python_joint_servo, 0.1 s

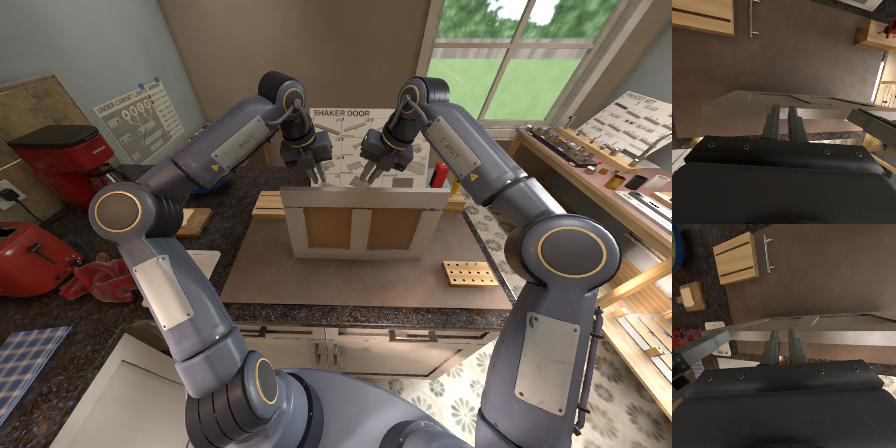R joints -17 51 49 43 139 -88 -146, 558 87 1266, 16 39 -91, 23 -91 -35, 12. L joints 36 35 85 72 125 -94 -130, 526 211 1261, 30 -15 -94, 24 -94 23, 12. Torso joints 577. Base. Head 16 45. Camera 52 24 1594, 68 20 -71, 28 -96 0
right.servo_j([-0.291, 0.886, 0.863, 0.747, 2.422, -1.539, -2.542])
right.gripper.move(0.012)
left.servo_j([0.631, 0.615, 1.476, 1.259, 2.176, -1.634, -2.277])
left.gripper.move(0.012)
torso.move(0.577)
base.move(0.000, 0.000, 0.000)
head.move(0.287, 0.781)

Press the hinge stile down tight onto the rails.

right.servo_j([-0.221, 0.832, 0.822, 0.767, 2.444, -1.571, -2.634])
left.servo_j([0.469, 0.665, 1.422, 1.226, 2.154, -1.599, -2.171])
